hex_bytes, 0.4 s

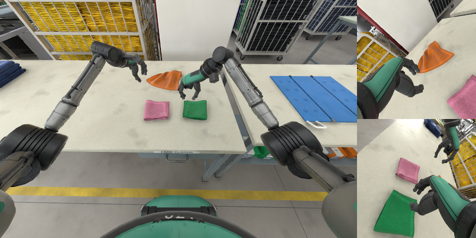R 50 388 437, 0 100 -1, -97 0 25, 32, tips 15 25 124, 23 72 125, 6 71 125, -10 40 65, -22 39 59. L -190 347 548, 5 98 18, -27 19 -94, 37, tips 15 -21 124, 24 -73 125, 7 -73 125, -10 -40 66, -22 -39 60. Base. Head 0 45. Camera 1282, 0 79 61, 100 0 0

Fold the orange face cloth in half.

74F8D37BD7E9812B199AA8008008008008008008008008008008008008008008007E57DC85E72E82F9A39C8800800800800800800800800800800800800800800800800800800800800
